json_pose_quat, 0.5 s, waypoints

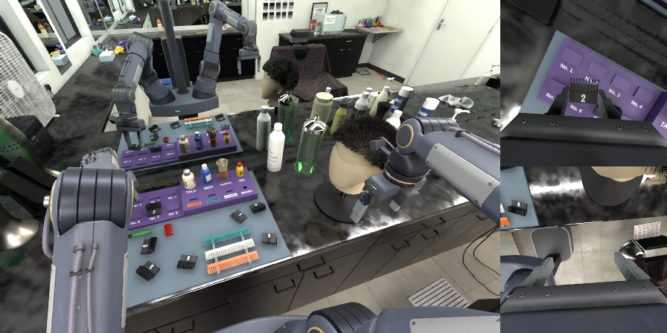R 261 -419 244, 0 0 -100, 0 -100 0, 110. L 631 256 89, 23 10 -97, 39 -92 0, 49. Base. Camera 52 -25 682, 71 -22 -67, -29 -96 0
{"right": {"position": [0.261, -0.419, 0.244], "rotation": [0.000, 1.000, 0.000, 0.000], "gripper": 0.110}, "left": {"position": [0.631, 0.256, 0.089], "rotation": [0.027, -0.972, -0.197, -0.124], "gripper": 0.049}, "base": [0.000, 0.000, 0.000]}

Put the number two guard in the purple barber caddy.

{"right": {"rotation": [0.000, 1.000, 0.000, -0.001]}, "left": {"position": [0.683, 0.247, 0.055], "rotation": [-0.001, -0.992, -0.004, -0.127], "gripper": 0.045}}
